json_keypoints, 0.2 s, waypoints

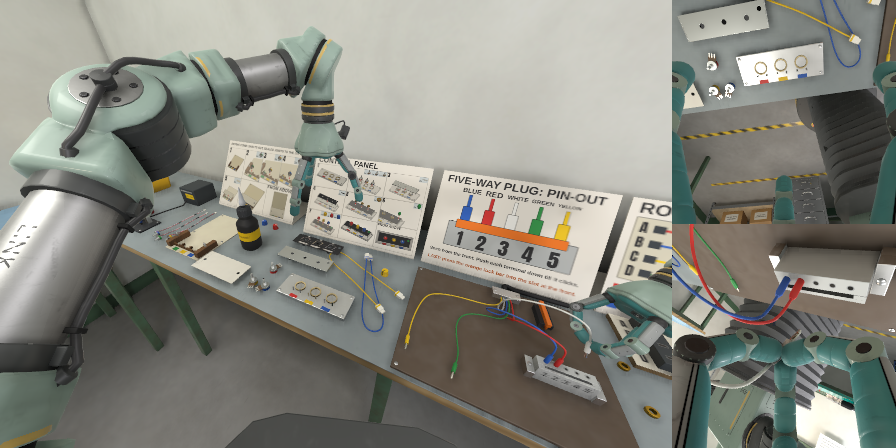R 384 -417 110, -28 66 -70, -88 -46 -9, 3, tips 0 -11 133, 5 4 131, -9 7 133. L 577 81 295, 0 0 -100, 0 -100 0, 142, tips 0 82 147, 71 -41 147, -71 -41 147. Base. Camera 114 5 518, 84 8 -54, 9 -100 0
{"right": {"points": [417.5, -496.1, 194.1, 394.4, -411.7, 111.1, 374.1, -422.3, 109.1], "thumb": [0.0, -10.7, 133.0], "index": [5.2, 3.6, 131.5], "middle": [-9.2, 6.7, 133.2]}, "left": {"points": [576.8, 80.5, 414.9, 576.6, -0.3, 294.7, 576.6, 161.8, 295.0], "thumb": [0.0, 82.0, 146.6], "index": [71.1, -41.0, 146.5], "middle": [-71.1, -41.1, 146.5]}, "base": [0.0, 0.0, 0.000]}

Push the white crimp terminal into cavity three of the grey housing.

{"right": {"points": [425.8, -501.7, 153.1, 393.6, -412.8, 78.5, 379.3, -425.3, 72.5], "thumb": [0.0, -5.8, 129.7], "index": [4.5, 3.5, 131.3], "middle": [-4.2, 0.3, 128.6]}, "left": {"points": [577.2, 80.7, 414.7, 577.0, -0.1, 294.6, 576.9, 162.0, 294.9]}, "base": [0.2, 0.0, 0.000]}
